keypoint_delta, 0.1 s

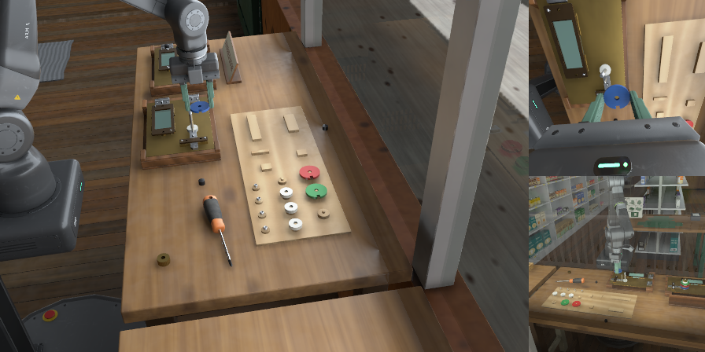R -190 696 1198, 0 100 0, 99 0 16, 46. Base. Camera 815, -3 61 79, 100 4 0

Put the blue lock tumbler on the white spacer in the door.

R476506525503499503493499501
